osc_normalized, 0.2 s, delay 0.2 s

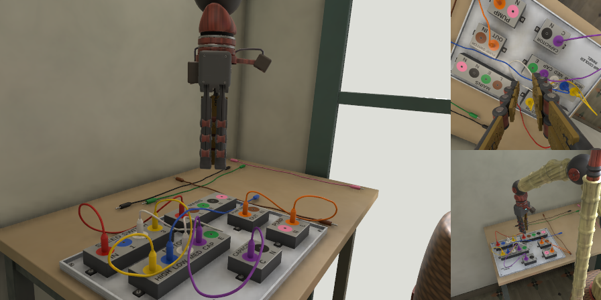R 503 321 175, -3 0 -100, -66 75 2, 22. Camera 107 736 316, 65 -73 -22, -74 -67 6

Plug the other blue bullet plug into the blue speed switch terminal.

[0.075, -0.245, 0.000, -0.006, -0.034, -0.502, 0.67]
